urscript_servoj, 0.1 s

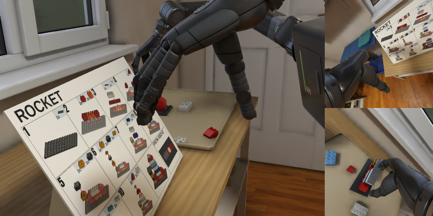R joints 139 63 -120 101 83 -68 49, 561 -354 143, -12 2 -99, 97 -19 -12, 81, tips 15 -1 125, 24 96 126, 6 95 125, -10 40 66, -21 39 59. L joints 122 89 -64 115 93 -97 26, 399 423 279, 0 0 -100, -100 0 0, 96, tips 15 12 123, 21 -106 124, 4 -106 125, -13 -107 122, -28 -104 102. Torso joints 138. Base. Camera 401 788 406, 10 -94 -32, -99 -10 -3
servoj([2.4216, 1.0965, -2.0945, 1.7601, 1.4535, -1.1936, 0.8559]) # right
rq_move(39) # right
set_thumb([0.015, -0.001, 0.125]) # right
set_index([0.024, 0.096, 0.126]) # right
set_middle([0.006, 0.095, 0.125]) # right
set_ring([-0.010, 0.040, 0.066]) # right
set_little([-0.021, 0.039, 0.059]) # right
servoj([2.1326, 1.5611, -1.1173, 2.0126, 1.6246, -1.6937, 0.4536]) # left
rq_move(0) # left
set_thumb([0.015, 0.012, 0.123]) # left
set_index([0.021, -0.106, 0.124]) # left
set_middle([0.004, -0.106, 0.125]) # left
set_ring([-0.013, -0.107, 0.122]) # left
set_little([-0.028, -0.104, 0.102]) # left
set_torso([0.138])
set_base([0.000, 0.000, 0.0000])

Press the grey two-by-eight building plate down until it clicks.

servoj([2.3682, 1.0616, -2.0904, 1.6926, 1.4494, -1.1476, 0.8352]) # right
rq_move(38) # right
set_index([0.023, 0.095, 0.126]) # right
servoj([2.1325, 1.5623, -1.1174, 2.0136, 1.6254, -1.6932, 0.4537]) # left
set_base([0.000, 0.000, -0.0002])
